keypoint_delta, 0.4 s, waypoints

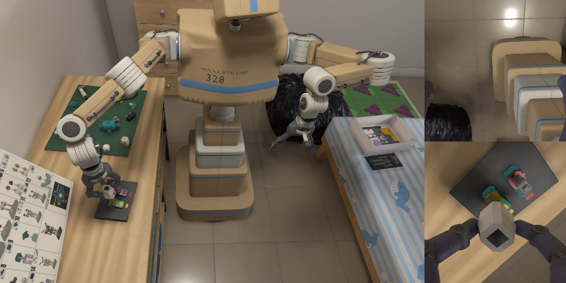R -303 870 442, 4 100 1, 76 -4 65, 32, tips 0 -23 145, 0 26 146. L 355 817 619, 0 100 0, -100 0 -6, 126, tips 0 75 146, 0 -74 147. Base. Camera 1784, 5 79 61, 100 -7 0

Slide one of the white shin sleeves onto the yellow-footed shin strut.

R500513500512499509490500490t500542474i500441454 L500500500500500500500501500 B500500500
